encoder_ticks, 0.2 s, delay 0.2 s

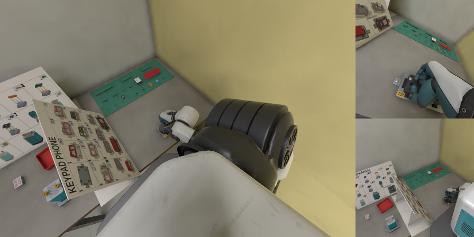R joints -31 16 129 8 -59 31, 293 -260 28, 4 22 -97, 97 -25 -2, 5, tips 17 33 106, 18 62 108, 7 43 74, -10 40 66, -22 40 59. Torso joints 448. Base. Head -50 60. Camera 32 -55 684, 32 -38 -87, -76 -64 0
1691,2235,3520,2140,1375,2396,5,17,33,106,18,62,108,7,43,74,-10,40,66,-22,40,59,448,0,0,2048,1480,2730

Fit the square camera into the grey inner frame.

1692,2219,3508,2135,1390,2383,5,17,32,106,18,61,108,6,43,74,-10,40,66,-22,39,59,448,0,0,2048,1480,2729
